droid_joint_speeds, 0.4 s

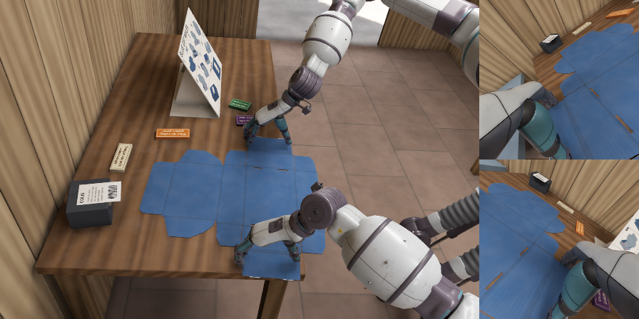R joints -45 131 46 112 51 -48 86, 719 -241 808, -11 0 -99, 99 -5 -11, 119, tips 21 -14 152, 30 130 153, 6 130 155. L joints 77 51 -57 106 44 -73 45, 753 240 807, -9 1 -100, -99 6 10, 119, tips 22 14 152, 30 -130 153, 5 -131 154. Torso joints 413. Base. Camera 900 818 1673, -6 -74 -67, -100 2 7

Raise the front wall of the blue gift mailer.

[0.02, -0.11, -0.03, 0.28, -0.16, -0.20, 0.26, 0.00, 0.000, 0.000, 0.000, 0.000, 0.000, 0.000, 0.000, 0.000, 0.000, -0.08, 0.10, 0.02, 0.17, 0.03, 0.03, -0.02, 0.00, 0.000, 0.000, 0.000, 0.000, 0.000, 0.000, 0.002, 0.004, 0.000, 0.000, 0.000, 0.000, 0.000]
